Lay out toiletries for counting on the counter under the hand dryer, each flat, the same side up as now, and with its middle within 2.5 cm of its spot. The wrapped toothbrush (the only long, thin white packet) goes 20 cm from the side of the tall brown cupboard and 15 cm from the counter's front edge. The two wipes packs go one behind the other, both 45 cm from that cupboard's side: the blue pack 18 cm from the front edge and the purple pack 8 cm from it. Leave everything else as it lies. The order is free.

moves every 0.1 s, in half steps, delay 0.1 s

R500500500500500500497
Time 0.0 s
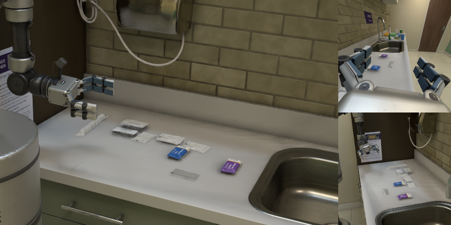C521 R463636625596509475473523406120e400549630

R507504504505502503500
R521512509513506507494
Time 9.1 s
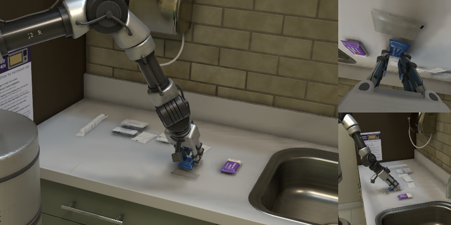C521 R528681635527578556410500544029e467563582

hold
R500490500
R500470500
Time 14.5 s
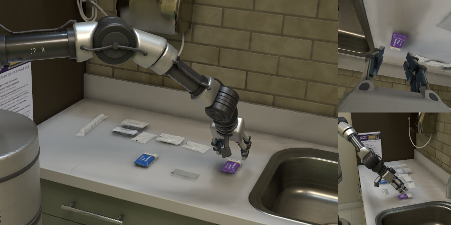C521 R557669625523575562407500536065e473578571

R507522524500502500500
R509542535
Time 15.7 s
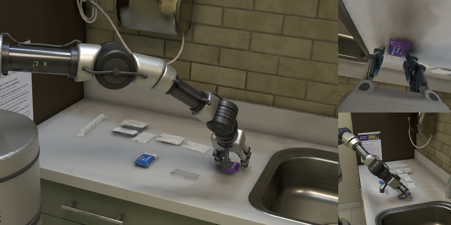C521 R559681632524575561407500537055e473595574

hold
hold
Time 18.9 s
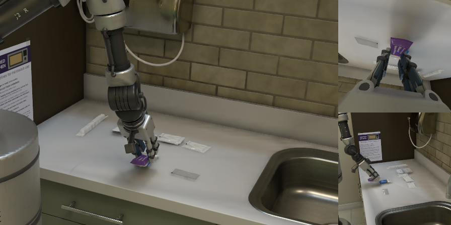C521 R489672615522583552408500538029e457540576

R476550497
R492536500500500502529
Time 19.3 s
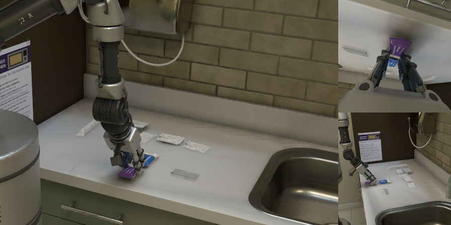C521 R485681614521583552407500538034e460546577

hold
hold
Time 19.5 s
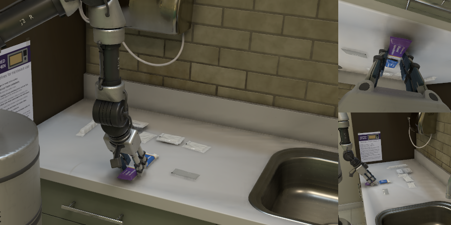C521 R485681614521583552407500538048e461546577

hold
hold
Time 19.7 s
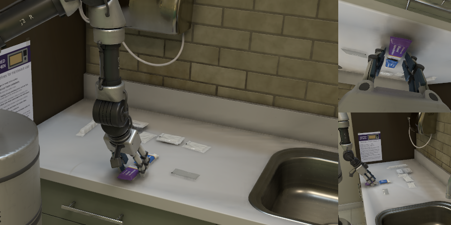C521 R485681614521583552407500538058e460546577

hold
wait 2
R500484500
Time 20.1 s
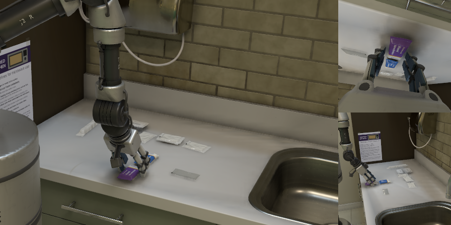C521 R485681614521583552407500538058e460546577

R499466504
R496442516502498498500
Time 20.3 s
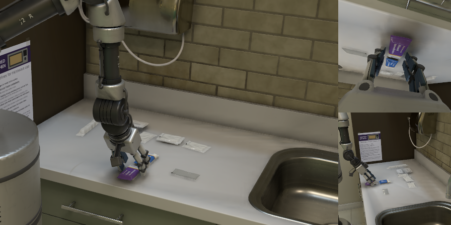C521 R485678615521583552407500538058e459543577

R489434532504498499495
R482448564
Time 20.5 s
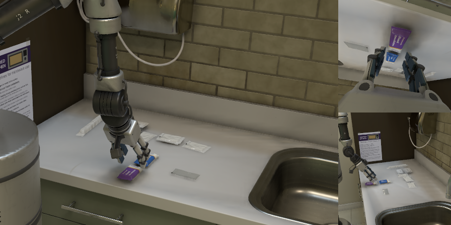C521 R484671617521582553407500537058e455538577

R472472588504498499490
R468490606505498497500
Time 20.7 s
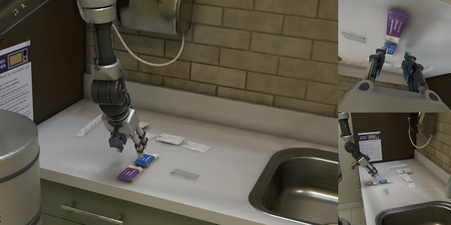C521 R481667626521582554407500537050e450535583

R467498603505498497493
R467502603504498499500
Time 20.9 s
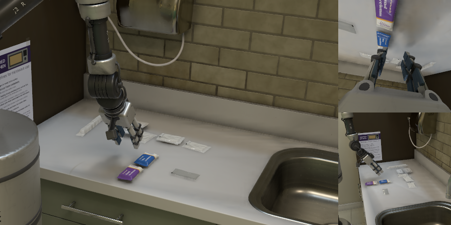C521 R478667637521581555407500536045e447536590

R466502605506498499493
R466504605507498497500
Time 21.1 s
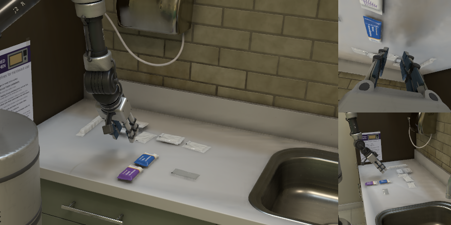C521 R475667648521580557407500535039e443537597

R467504603507498497493
R467502603507498497500
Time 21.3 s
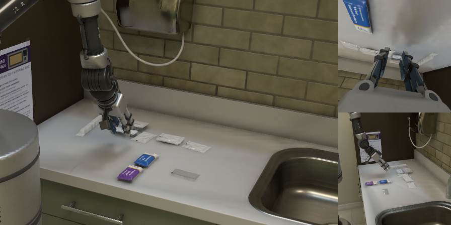C521 R471668659522578558406500535035e439539604

R468502604507498497493
R467502603507498497500
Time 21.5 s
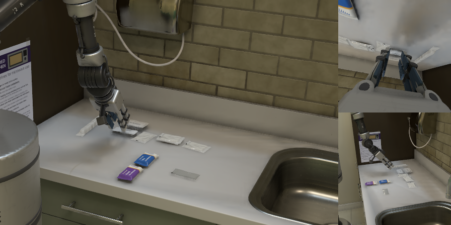C521 R468668667522577560406500535032e437540606

R467502603506498499493
R467502603506498499500
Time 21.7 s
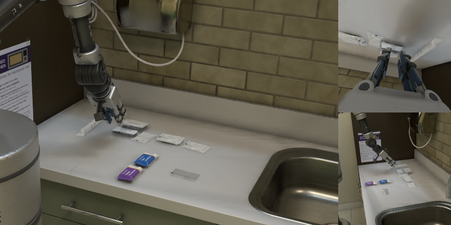C521 R464669680522575562406500534025e431544614

R468502604507498497492
R467502603
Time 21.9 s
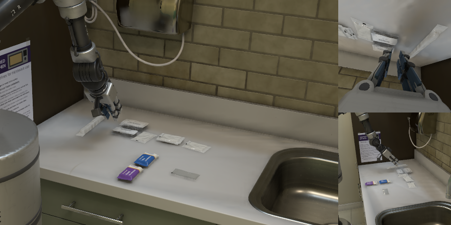C521 R462669688522574563406499533022e430546617

R467504603504498499492
R467502601504498499500
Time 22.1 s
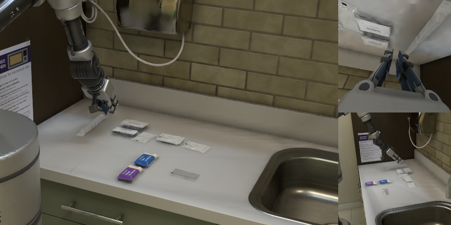C521 R457669702522573565406500533013e424551623

R470502598504498499496
R472500588504498499500
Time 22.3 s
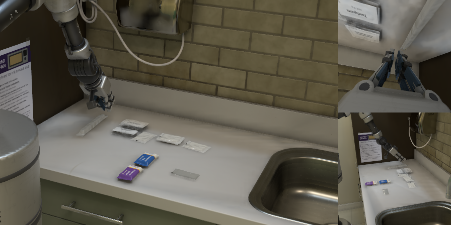C521 R454669712522572566405500532009e421556627

R478502569
R489502541502500498500
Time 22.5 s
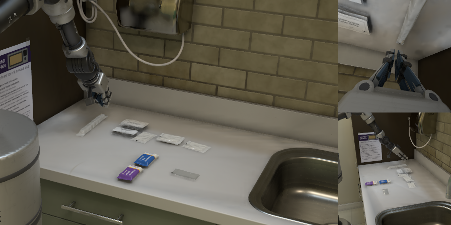C521 R451670720522571566405499532009e418559629

R495500521
hold
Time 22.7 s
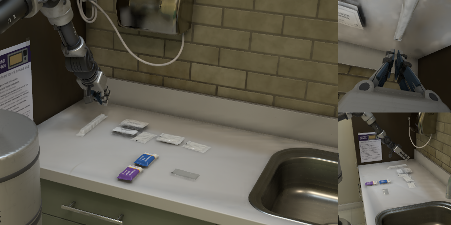C521 R451670722522571567405500532009e418560630

hold
hold
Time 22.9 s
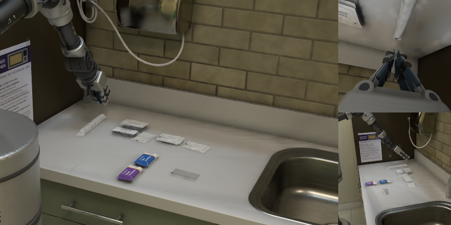C521 R451670722522571567405500532009e417561630

hold
R504502509
R508508520
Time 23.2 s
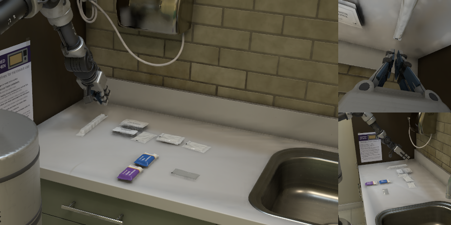C521 R451670723522571567405500532009e418561631

R513518534502500498500
R514528538
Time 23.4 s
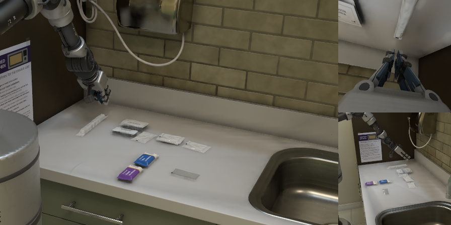C521 R452671725522571567405500532009e418565632

R511538531
R507546516
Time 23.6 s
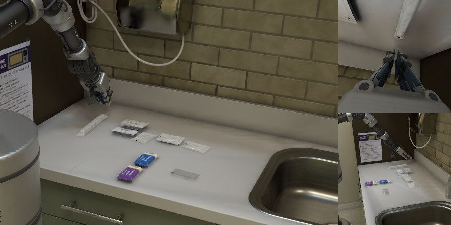C521 R453674729523570568405500532009e418571633

R503540505
R500526500
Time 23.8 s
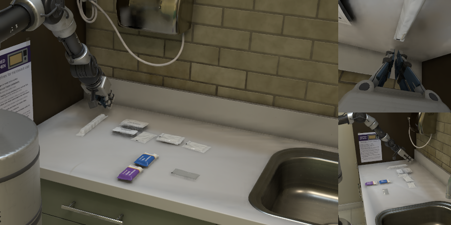C521 R454679730523570568405500532009e419575634

R496510489500502500500
R492504474496500501500
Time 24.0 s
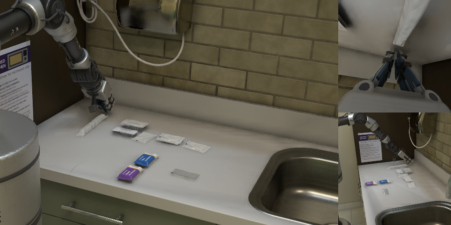C521 R454681730523570568405500532009e419576634

R489498459493496503500
R488498446489492504500
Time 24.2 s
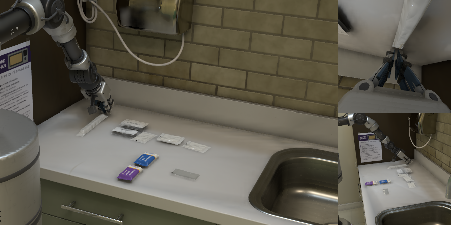C521 R453681727522571566405500532009e419573633

R486498442489490504500
R485500437489490504500
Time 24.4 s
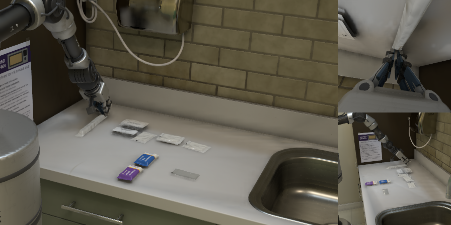C521 R452680723520573565405500530009e419570633

R483504437491490502500
R484504435493492503500
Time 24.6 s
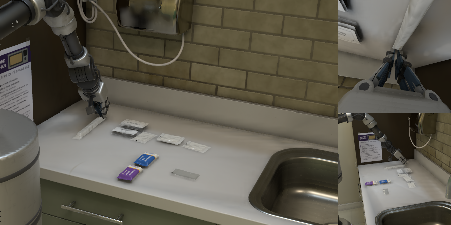C521 R450679715516576563403500525009e421563630

R486508435494494501500
R485506437494496501500
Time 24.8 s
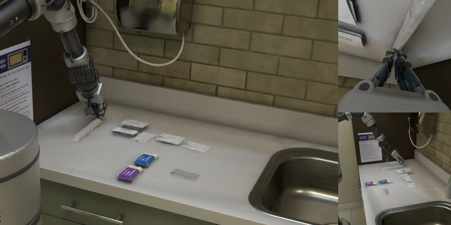C521 R449679709514577563403500523009e422560628

R483506437
R483506437494500501500
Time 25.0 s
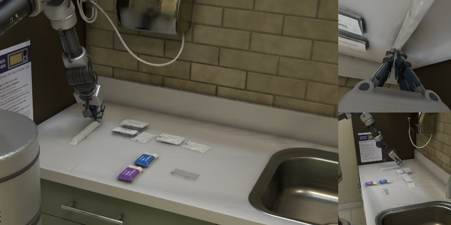C521 R447679703514577562402500522009e422557627

R486506435
R487504438496500501500
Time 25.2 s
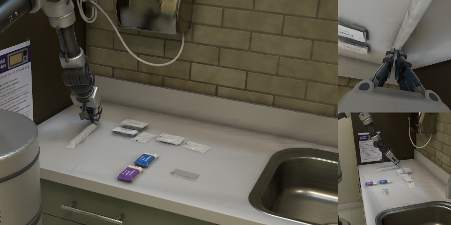C521 R445679697514578561402500522009e422554625

R485504437495500503500
R485504439493500503500
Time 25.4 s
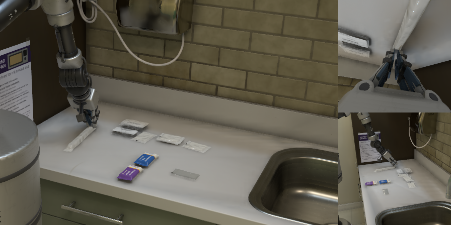C521 R444679690514578561402500522009e423551624

R485504439
R488504442
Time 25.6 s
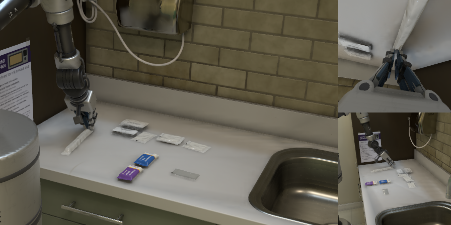C521 R443679686513579560402499522009e423550623

R490504453496500499500
R493504468
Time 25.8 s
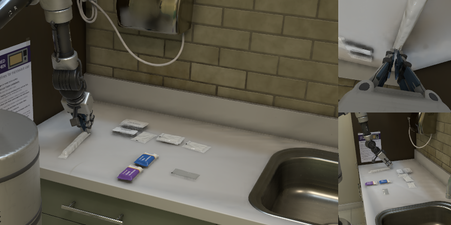C521 R442678679513580559402500522009e423548621

R495504485
hold
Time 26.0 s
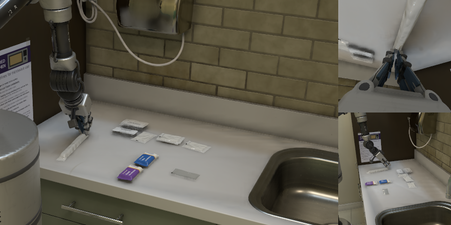C521 R441678676513580558402500522009e423547621

hold
hold
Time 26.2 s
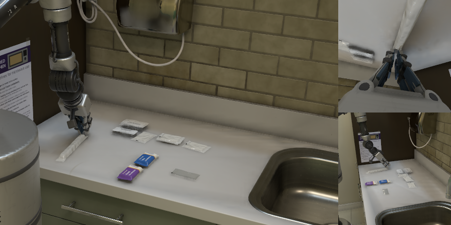C521 R441678676513580558402500522009e423547621

R500492500
R500476500498500502507
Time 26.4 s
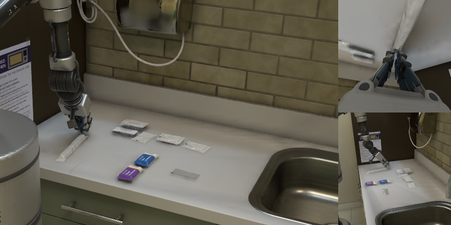C521 R441678675513581558402500522009e423547621

R502450502500500500500
R502430500500500500539
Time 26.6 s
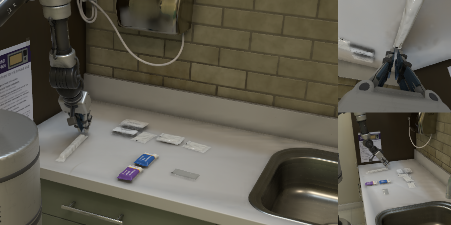C521 R441673676513581558402500522013e422543619

R500416500
R500410500500500500540
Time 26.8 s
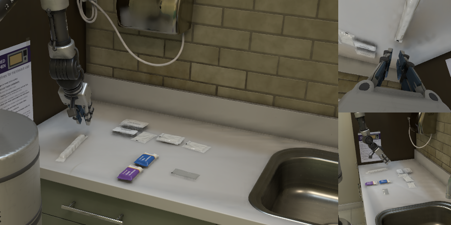C521 R441665675513581557402500522028e420536614

R500410502500500500540
R500420500500500500540
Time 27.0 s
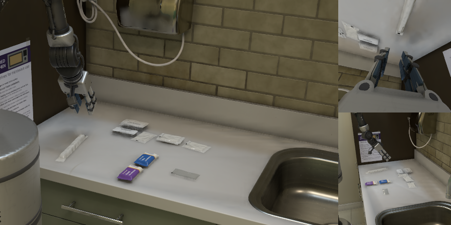C521 R441656675513581558402500522046e417529609

R502440502500500500539
R502462500
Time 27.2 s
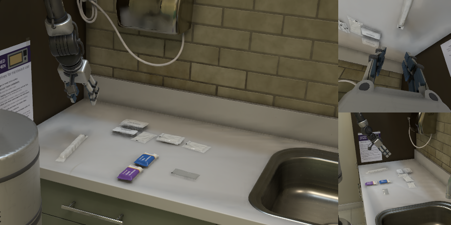C521 R441649675513581558402500522064e415524605

R502482502
hold
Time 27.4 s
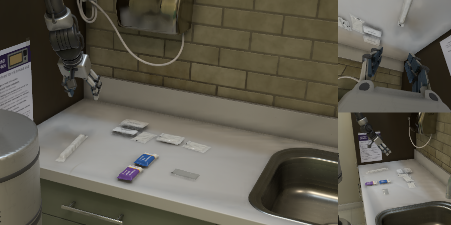C521 R441646676513581557403500522082e414523603

hold
hold
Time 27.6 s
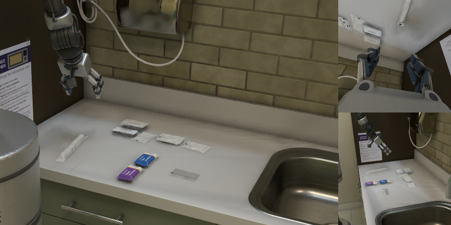C521 R441646676513581557402500522085e414523603

hold
hold
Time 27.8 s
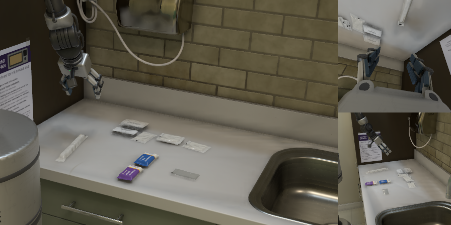C521 R441646676513581558402500522085e414523603

hold
hold
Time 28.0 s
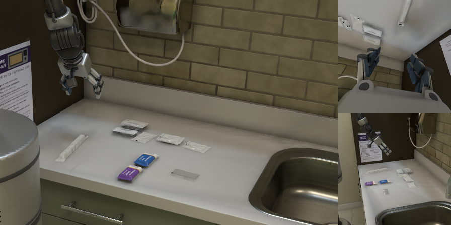C521 R441646676513581558402500522085e414523603

hold
hold
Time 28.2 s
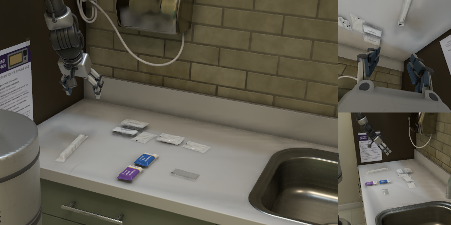C521 R441646676513581558402500522085e414523603

done
